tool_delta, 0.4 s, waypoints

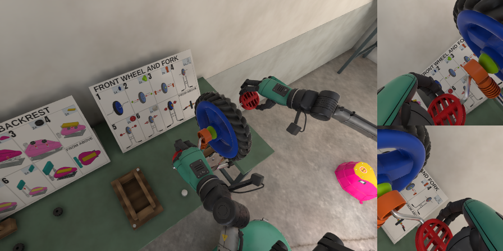R 242 531 454, -26 87 41, -73 -46 50, 60, tips 15 9 124, 23 83 125, 6 85 125, -10 43 56, -22 42 51. L 22 550 234, -28 88 39, 43 47 -77, 61, tips 16 -7 124, 24 -82 125, 7 -84 125, -10 -43 56, -22 -42 50. Base. Camera 804, 5 84 54, 100 -5 0

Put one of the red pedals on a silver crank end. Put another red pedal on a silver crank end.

R504498488465489499485t500523497i499487499m500488499r500500500l501499501 L502502513536497500485t501477498i499511499m499511498r500500500l501501500
